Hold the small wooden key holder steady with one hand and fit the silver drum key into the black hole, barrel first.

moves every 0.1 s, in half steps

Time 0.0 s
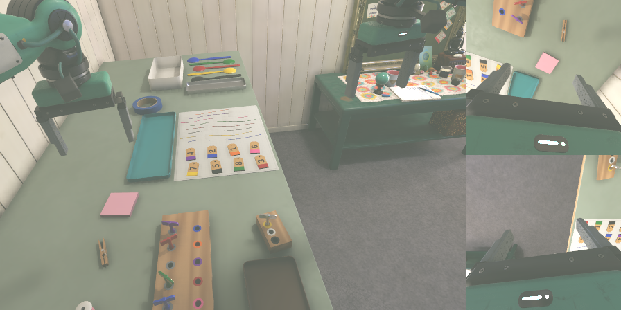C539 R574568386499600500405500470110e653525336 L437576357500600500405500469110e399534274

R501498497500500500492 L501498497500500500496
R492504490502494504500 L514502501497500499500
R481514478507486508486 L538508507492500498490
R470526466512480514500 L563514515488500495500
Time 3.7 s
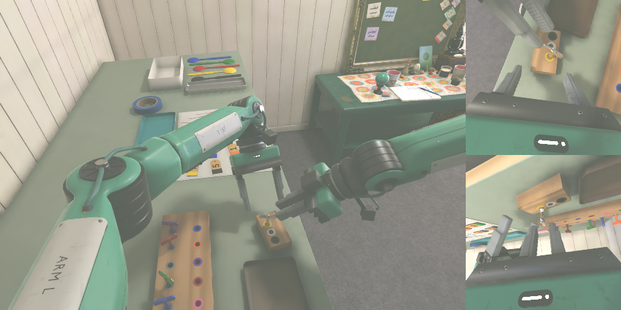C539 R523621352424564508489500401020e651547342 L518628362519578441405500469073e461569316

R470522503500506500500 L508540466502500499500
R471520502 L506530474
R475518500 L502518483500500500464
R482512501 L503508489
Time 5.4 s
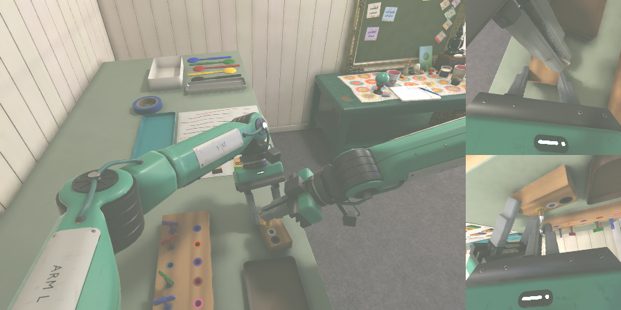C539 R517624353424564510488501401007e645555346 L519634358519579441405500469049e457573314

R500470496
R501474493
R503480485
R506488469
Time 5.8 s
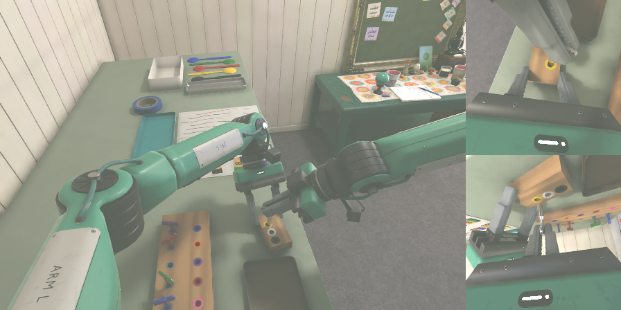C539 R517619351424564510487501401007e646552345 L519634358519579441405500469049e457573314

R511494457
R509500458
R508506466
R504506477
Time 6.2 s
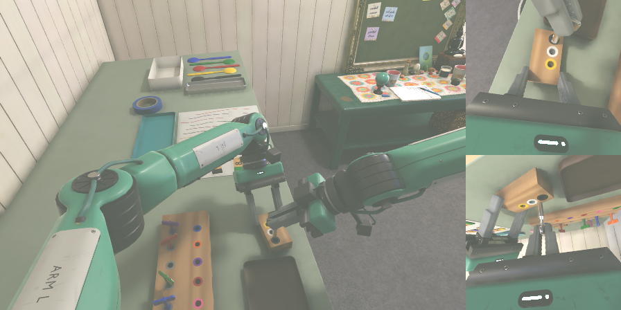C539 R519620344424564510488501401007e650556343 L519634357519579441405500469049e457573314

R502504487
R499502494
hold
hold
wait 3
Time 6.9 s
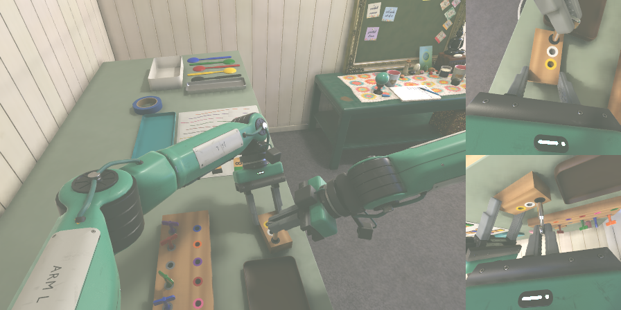C539 R520620343424564510488501401007e650557343 L519634357519579441405500469049e457573314

R502498499
hold
hold
hold
R500500496
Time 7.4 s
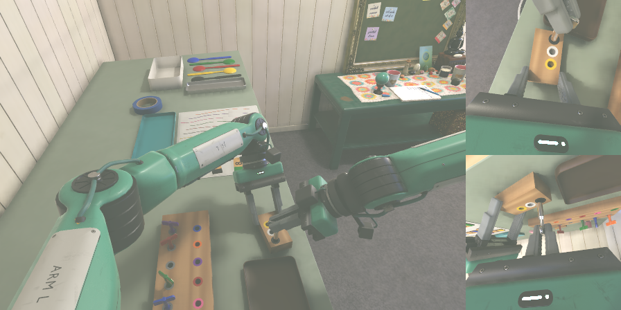C539 R520620343424564510488501401007e650557343 L519634357519579441405500469049e457573314

R500504496
R498508496
R498508496
R498508496
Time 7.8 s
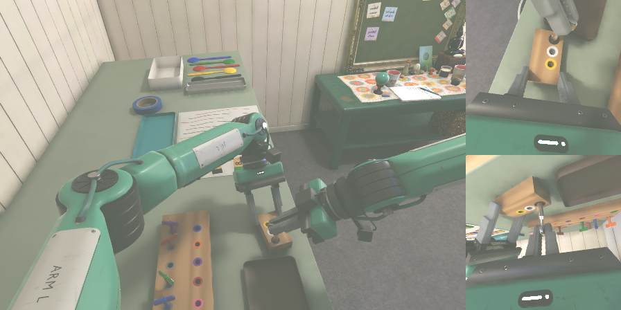C539 R520622343424564510488501401007e650559343 L519634358519579441405500469049e457573314

R499510498
R499510498
R499510498
R499510498
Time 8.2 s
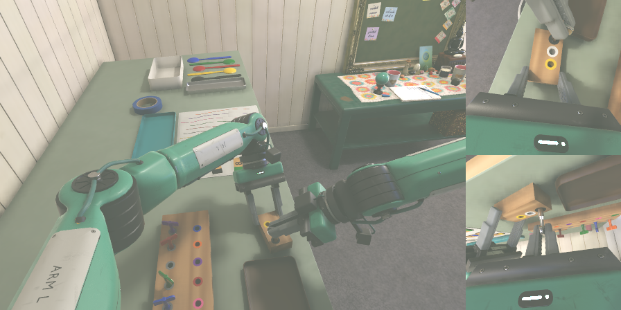C539 R520625343424564510488501401007e650560343 L519634358519579441405500469049e457573314

R499508498
R499508498
R499510498
R499508498
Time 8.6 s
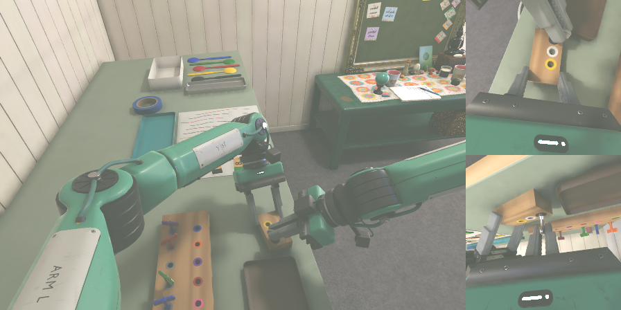C539 R520627343424564510488501401007e650562343 L519634358519579441405500469049e457573314

hold
hold
R499498498
hold
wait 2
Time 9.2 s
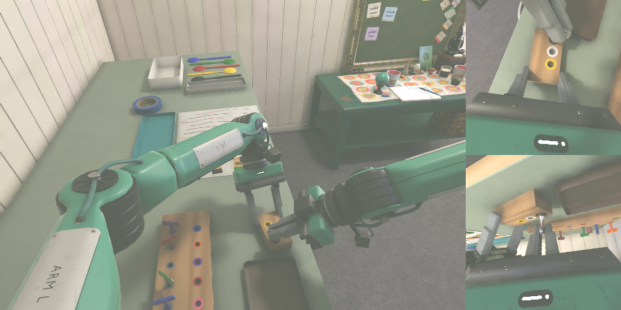C539 R520627343424564510488501401007e650562343 L519634358519579441405500469049e457573314

R499498498500500500513
hold
hold
hold
R504496495 L498498496500500500525
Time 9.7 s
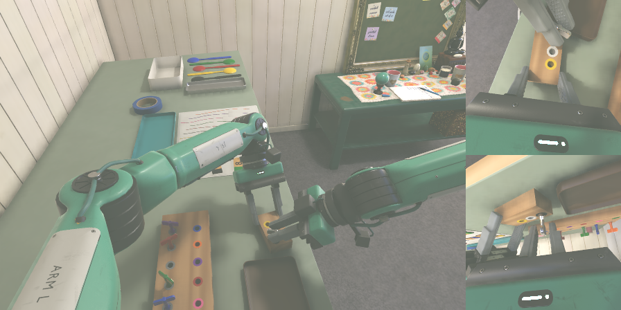C539 R520627343424564510488500401020e650562343 L519634358519579441405500469049e457573314

R518488495
R533474493
R546458488
R552442483 L498494501
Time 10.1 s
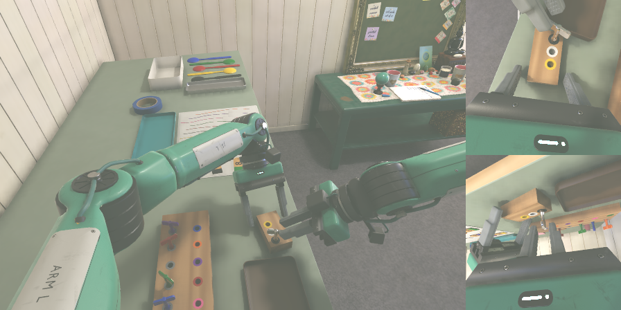C539 R527621342424564510488501401020e657557338 L519634357519579441405500469074e457573314

R551428476 L496482509
R544424471 L493466520
R531436474e535458465 L487450530
R519458480 L484436529
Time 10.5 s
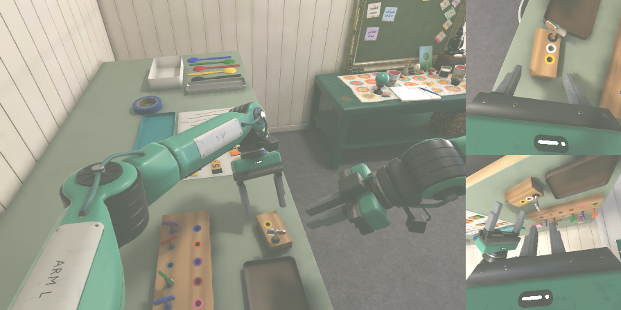C539 R537606337423564510487501401020e668547329 L518628362519579441405500469074e460569315

R507480492 L483422514
L486420499
L488434491
L491454489
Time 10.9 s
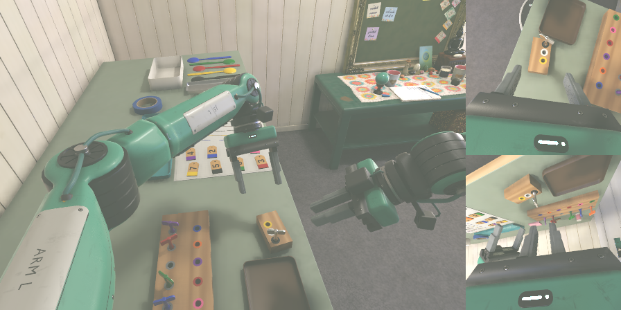C539 R538604336424564510487500401020e670545327 L515612364519579441405500469074e457561316

L495478491
hold
hold
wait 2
L501498497
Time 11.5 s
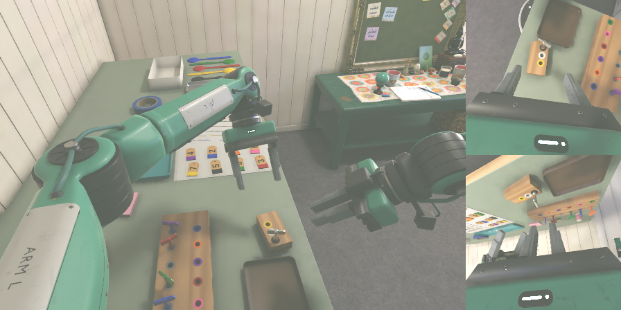C539 R538604336424564510487500401020e670545327 L514609363519579441405500469074e456560316

hold
hold
hold
hold
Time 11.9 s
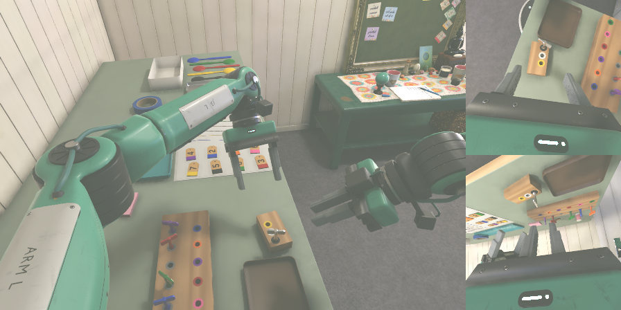C539 R538604336424564510487500401020e669545327 L515609363519579441405500469074e456560316

hold
hold
hold
hold
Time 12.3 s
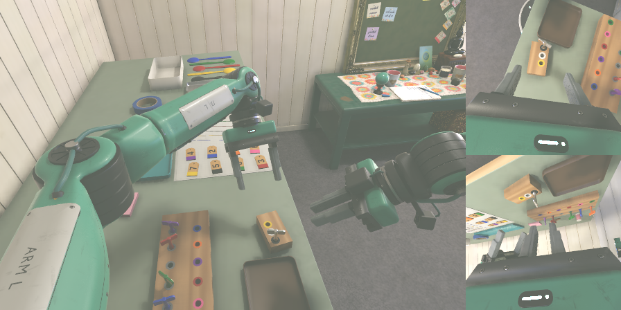C539 R538604336424564510487500401020e669545327 L515609363519579441405500469074e456560316

done
